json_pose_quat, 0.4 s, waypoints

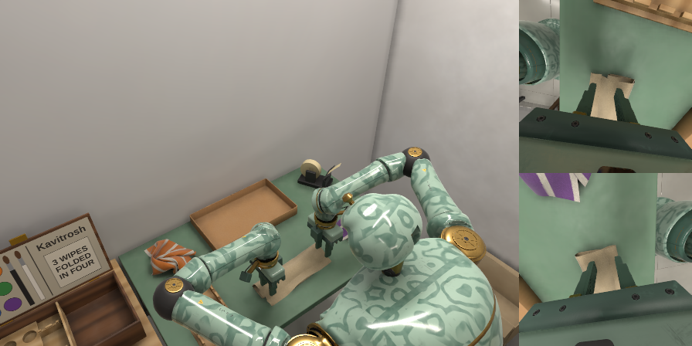R 447 -126 52, -1 0 -100, -100 0 1, 34. L 440 97 51, -2 -1 -100, 100 0 -2, 34. Base. Camera -163 510 1087, 64 -43 -64, -58 -81 -4
{"right": {"position": [0.447, -0.126, 0.052], "rotation": [0.004, 0.706, -0.708, -0.006], "gripper": 0.034}, "left": {"position": [0.440, 0.097, 0.051], "rotation": [0.002, -0.706, -0.708, 0.010], "gripper": 0.034}, "base": [0.000, 0.000, 0.000]}

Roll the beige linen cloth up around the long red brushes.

{"right": {"position": [0.453, -0.128, 0.054], "rotation": [0.003, 0.706, -0.708, -0.005]}, "left": {"position": [0.445, 0.100, 0.053], "rotation": [0.000, -0.706, -0.708, 0.008]}}
